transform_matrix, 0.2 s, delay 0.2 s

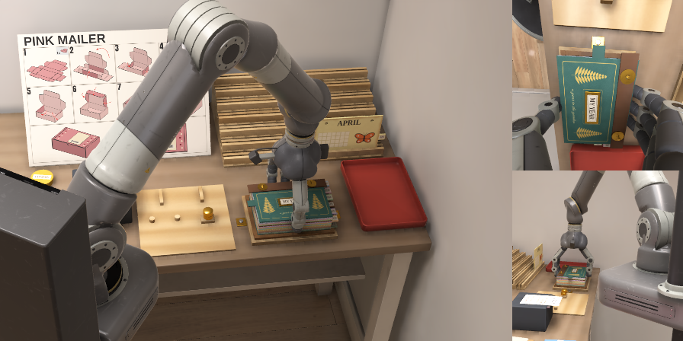R 545 -203 58, 1 1 -100, 83 55 1, 110, tips 0 -71 176, 30 62 178, 0 62 178, -30 62 178. Base. Camera -727 -589 1363, 69 26 -68, 40 -91 6
matrix: -0.551 0.834 0.011 0.545 0.834 0.551 0.007 -0.203 0.000 0.013 -1.000 0.058; gripper: 0.110; thumb: 0.000 -0.071 0.176; index: 0.030 0.062 0.178; middle: 0.000 0.062 0.178; ring: -0.030 0.062 0.178
base: 0.000 0.000 0.000

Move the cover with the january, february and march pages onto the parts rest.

matrix: -0.552 0.834 0.014 0.539 0.834 0.552 0.007 -0.203 -0.002 0.015 -1.000 0.059; gripper: 0.095; thumb: 0.000 -0.056 0.177; index: 0.030 0.054 0.178; middle: 0.000 0.056 0.178; ring: -0.030 0.055 0.178
